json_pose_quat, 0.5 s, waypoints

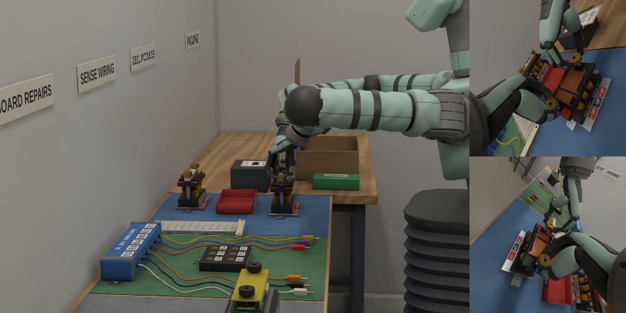R 545 -14 106, 0 -1 -100, 6 100 -1, 19, tips 12 25 104, 20 57 105, 5 55 105. L 515 89 106, 0 -1 -100, -99 15 0, 18, tips 13 -25 104, 21 -56 105, 5 -55 105. Base. Camera -158 1971 588, 39 -90 -21, -92 -39 -2
{"right": {"position": [0.545, -0.014, 0.106], "rotation": [0.000, -0.029, -1.000, 0.006], "gripper": 0.019, "thumb": [0.012, 0.025, 0.104], "index": [0.020, 0.057, 0.105], "middle": [0.005, 0.055, 0.105]}, "left": {"position": [0.515, 0.089, 0.106], "rotation": [0.005, 0.652, -0.758, 0.002], "gripper": 0.018, "thumb": [0.013, -0.025, 0.104], "index": [0.021, -0.056, 0.105], "middle": [0.005, -0.055, 0.105]}, "base": [0.000, 0.000, 0.000]}

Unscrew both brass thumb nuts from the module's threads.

{"right": {"position": [0.544, -0.014, 0.105], "rotation": [0.001, 0.085, -0.996, 0.002], "gripper": 0.024, "thumb": [0.012, 0.021, 0.105], "index": [0.020, 0.060, 0.105], "middle": [0.005, 0.058, 0.105]}, "left": {"position": [0.516, 0.088, 0.106], "rotation": [0.003, 0.733, -0.680, 0.001], "gripper": 0.023, "thumb": [0.012, -0.022, 0.104], "index": [0.021, -0.058, 0.105], "middle": [0.005, -0.058, 0.105]}, "base": [0.000, 0.000, -0.001]}
